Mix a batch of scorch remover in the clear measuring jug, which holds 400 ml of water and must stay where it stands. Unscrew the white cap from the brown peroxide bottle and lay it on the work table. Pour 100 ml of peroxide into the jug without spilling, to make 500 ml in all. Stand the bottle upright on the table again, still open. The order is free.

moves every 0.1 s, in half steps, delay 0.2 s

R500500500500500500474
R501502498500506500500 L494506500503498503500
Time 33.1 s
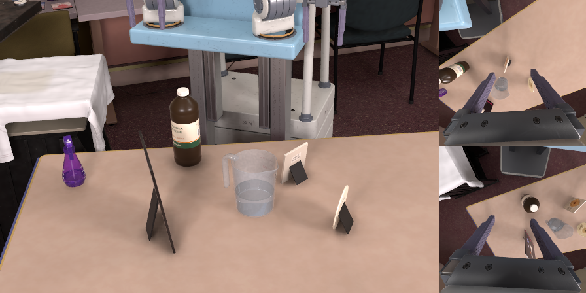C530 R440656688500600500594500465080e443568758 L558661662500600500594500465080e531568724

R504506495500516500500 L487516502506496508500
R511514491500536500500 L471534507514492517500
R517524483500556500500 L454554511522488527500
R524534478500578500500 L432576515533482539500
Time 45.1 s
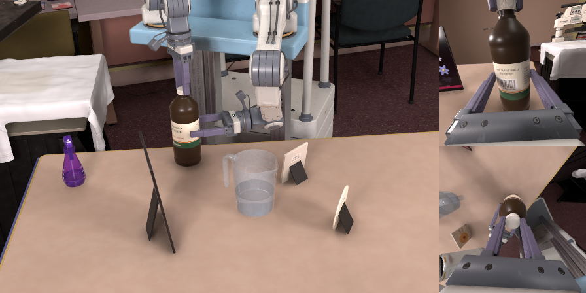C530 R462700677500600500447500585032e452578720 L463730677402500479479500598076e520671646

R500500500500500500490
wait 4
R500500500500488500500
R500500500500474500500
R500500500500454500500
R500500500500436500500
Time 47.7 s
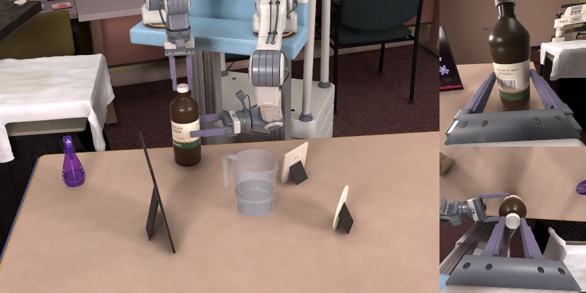C530 R461697677500600500400500498032e451577722 L463730677402500479479500598076e520671646

R439486448500550500500 L500498500
R420502434500564500500 L501490498
R405518424500570500500 L505480494500498500500
R401538421499566502500 L518466481500496500500
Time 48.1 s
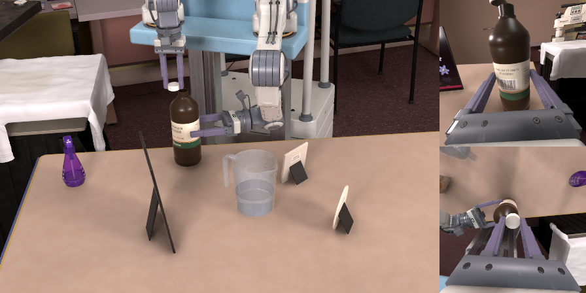C530 R453695669500600500403500523032e447578720 L463730677402500479479500598076e520671646

R403556423499558502500 L534456466499492502500
R409576428499544502500 L558456444499486504500
R414590432499532502500 L576462426499482504500
R418598436499522502500 L591474412502478504500
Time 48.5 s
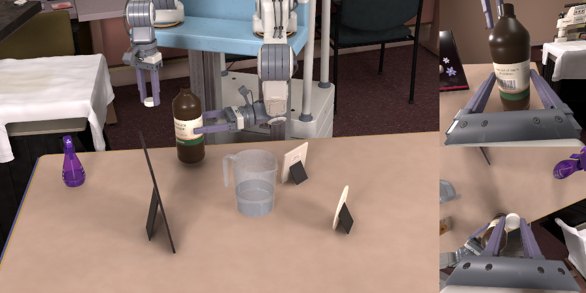C530 R437703656500600500417500555032e440586706 L468724672403501475475500597076e530664644

R421602435499518502500 L598484407506476505500
R427606441499516502500 L594492412515476507500
R435610447500514500500 L584494419527478512500
R448612459499512502500 L566494438537484518500
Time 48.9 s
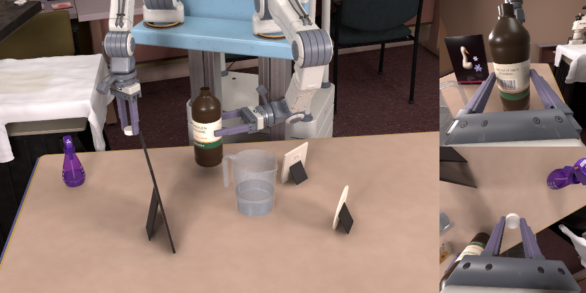C530 R423720645500600500424500565032e432601693 L484721658407501463463496593076e554657646

R462614470499508502500 L547494454546488523500
R480614483 L529494472552492526500
R491612492 L514490483555496528500
R497598497 L510484485556498530500
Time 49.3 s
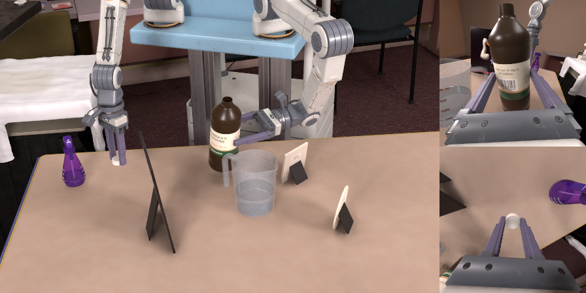C530 R416739639500600501428499569032e427618684 L494720649410501456458469585076e563653649

R500582500 L507476482555498531500
R500560500498502499500 L510470479550500527500
R500540500 L510466479545500525500
R500522500 L510468482534500519500
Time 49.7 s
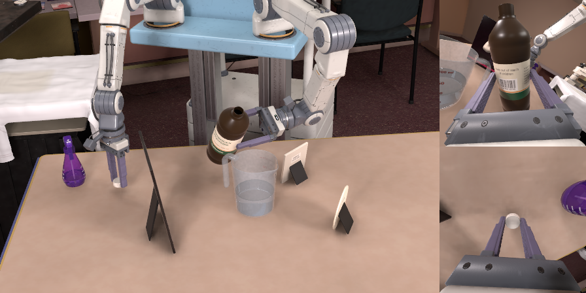C530 R416753638499600500428499569032e426628680 L495718646411500455463441572076e563651650

R500512500 L506476487524500512500
L504484493512500508500
L501490496506500505500
L501494498
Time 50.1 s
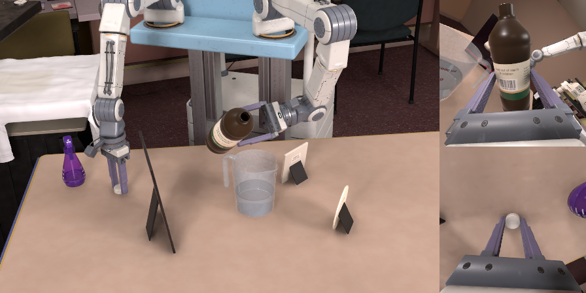C530 R416757638500600500429500570032e425633679 L497714643411501455470425559076e563644650

hold
hold
R502502501500500500528 L504494495511500509500
L506490492521500513500
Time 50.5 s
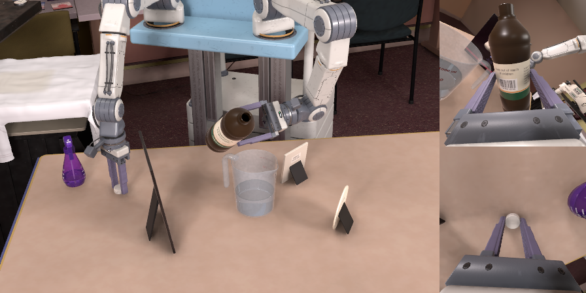C530 R416757638500600500429500570032e425633679 L497713643411501455471424558076e563643650

L508486491531500519500
L508482491536500520500
L503482497540500521500
R499498502 L499482504540500521500
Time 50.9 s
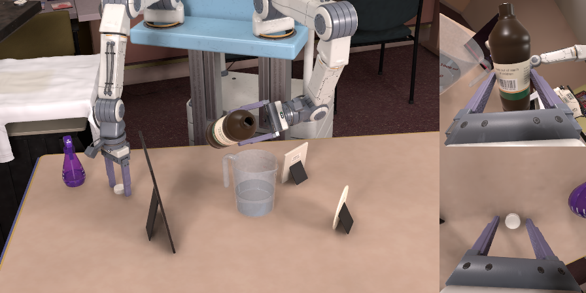C530 R416757638500600500429500570060e425633679 L498712642410500455477414546076e564642650

R499490502 L496484507538500520500
R500478500 L496484507534498519500
R500456500 L498484506530500517500
R500436500 L499484504528500516500
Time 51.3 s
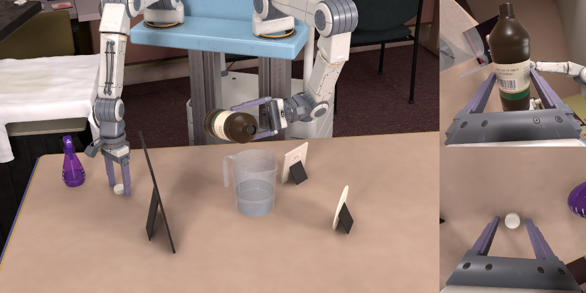C530 R416757639500600500429500570060e425633679 L498710642411500455486405528076e564640651

R500416500 L499484502524500515500
R500404500 L499486502521500513500
R500404500 L499488502515500510500
R500412500
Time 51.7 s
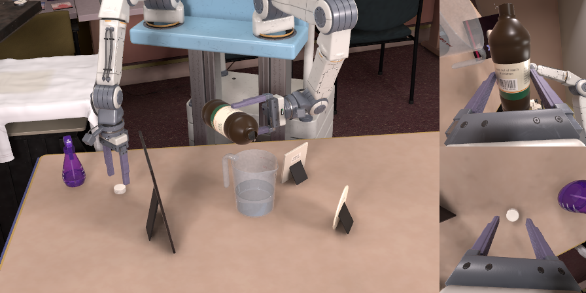C530 R416746639500600500429500570060e426625681 L497708643411500455494401512076e564638651

R500434500 L500492500505500504500
R502454501
R500474503 L500496500
hold
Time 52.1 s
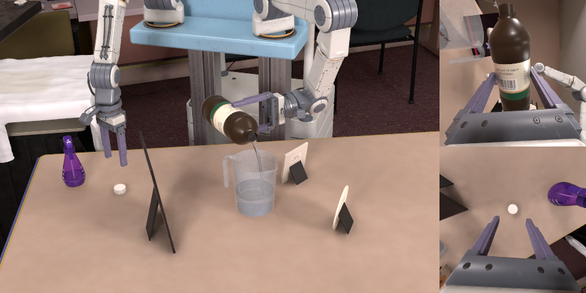C530 R416732638500600500429500570060e427614686 L497707643411500455497400506076e563637651

hold
hold
hold
hold
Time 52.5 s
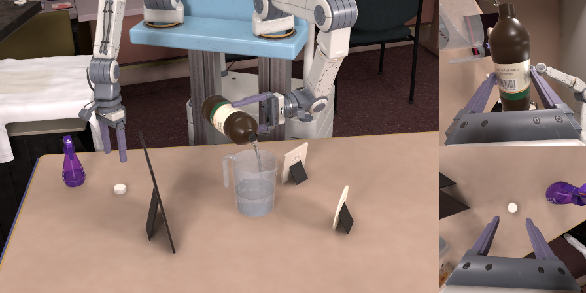C530 R416730639500600500429500570060e427612687 L497707643411500455497400506076e563637651

hold
hold
hold
hold
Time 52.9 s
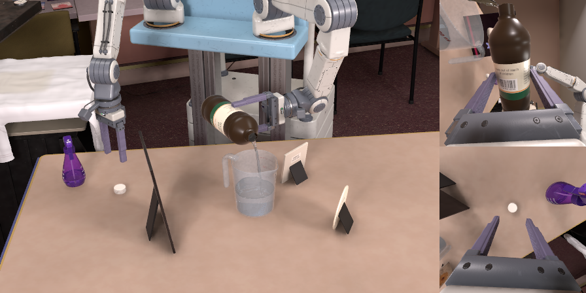C530 R416730639500600500429500570060e427612687 L497707643411500455497400506076e563637651

hold
hold
hold
hold
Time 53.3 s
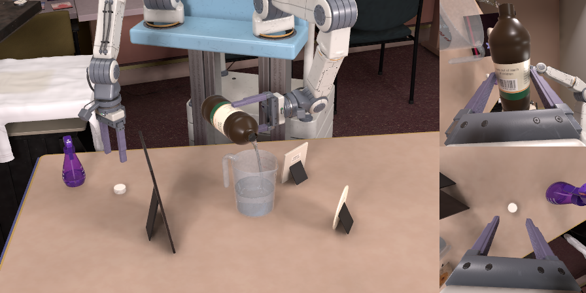C530 R416730639500600500429500570060e427612687 L497707643411500455497400506076e563637651

hold
hold
hold
L500498500499500502500
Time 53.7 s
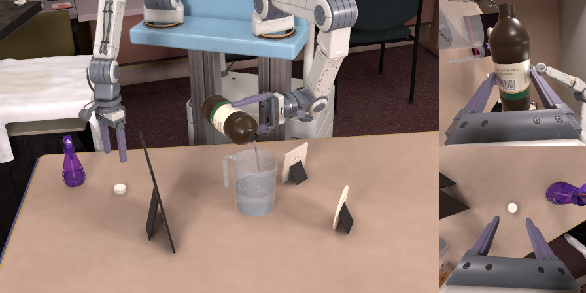C530 R416730639500600500429500570060e427612687 L497707643411500455497400506076e563637651

L500502500491500498500
L500508500482500493500
L501512498471500488500
L503514497463500485500
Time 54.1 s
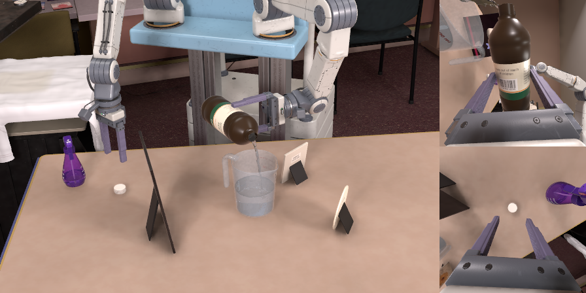C530 R416730639500600500429500570060e427612687 L497707643411500455495401510076e563638651

L504514495462500483500
L504512493462500483500
L502510494465500483500
L501510498463500485500
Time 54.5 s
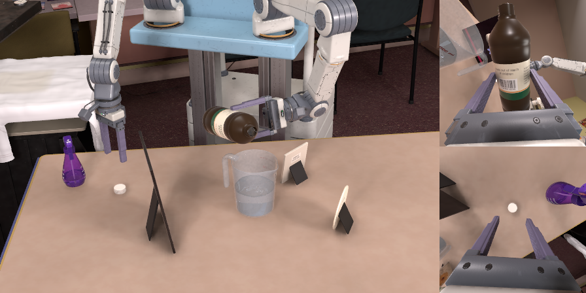C530 R416730639500600500429500570060e427612687 L498710642411500455485406531076e564640651

L499510504463500485500
L496510507465500486500
L495508509473500488500
R500500500 L494504508482500493500
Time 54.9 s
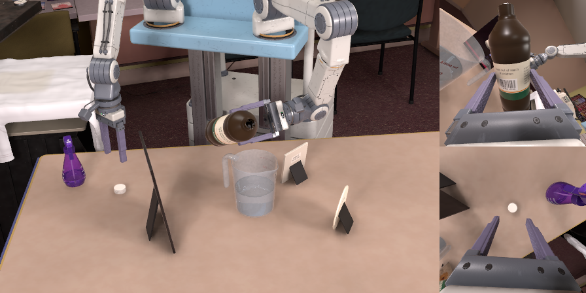C530 R416730639500600500429500570060e427612687 L498712642411500455475417550076e564643650

L495502506490500497500
hold
hold
hold
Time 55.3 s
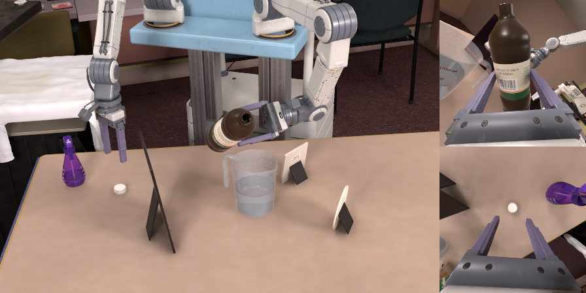C530 R416730639500600500429500570060e427612687 L497713643411500455471423557076e563644650

hold
hold
hold
hold
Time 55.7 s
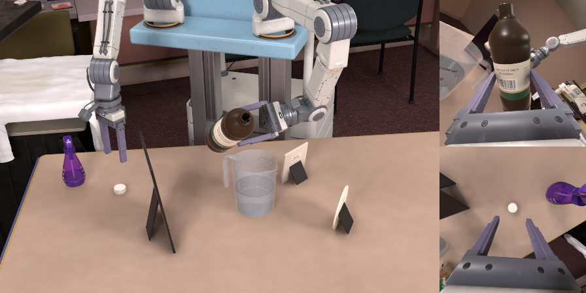C530 R416730639500600500429500570060e427612687 L497713643411500455471423558076e563644650

hold
hold
hold
hold
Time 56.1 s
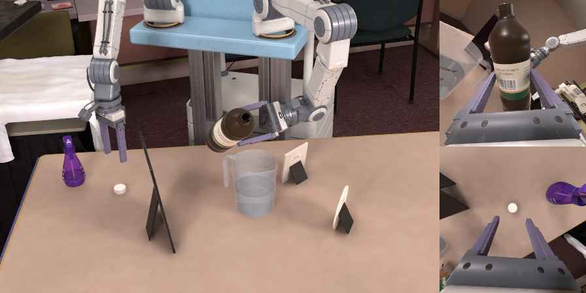C530 R416730639500600500429500570060e427612687 L497713643411500455471423558076e563644650

hold
hold
hold
hold
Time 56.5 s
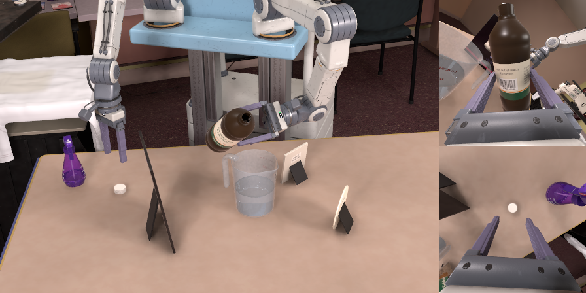C530 R416730639500600500429500570060e427612687 L497713643411500455471423558076e563644650

hold
hold
hold
L497502503496500499500
